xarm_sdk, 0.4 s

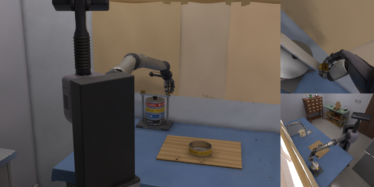R 367 -735 232, 0 0 -100, 45 -89 0, 23, tips 12 21 104, 18 57 105, 3 57 106, -10 50 102. Base. Camera -1193 630 800, 77 -57 -27, -59 -80 0
arm.set_servo_cartesian([366.6, -734.7, 231.6, -180.0, -0.2, 26.7])
arm.set_gripper_position(247)
arm.move_thumb(12.2, 20.9, 104.3)
arm.move_index(17.8, 56.9, 105.0)
arm.move_middle(3.2, 56.8, 105.6)
arm.move_ring(-10.3, 50.3, 102.0)
base.move(0.0, 0.0, 0.0)

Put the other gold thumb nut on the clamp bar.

arm.set_servo_cartesian([366.0, -735.2, 232.3, -180.3, 0.0, 23.4])
arm.set_gripper_position(323)
arm.move_thumb(13.1, 17.1, 104.5)
arm.move_index(17.9, 60.3, 105.2)
arm.move_middle(3.2, 60.3, 105.9)
arm.move_ring(-10.4, 54.5, 102.0)
base.move(-0.2, 0.1, 0.0)
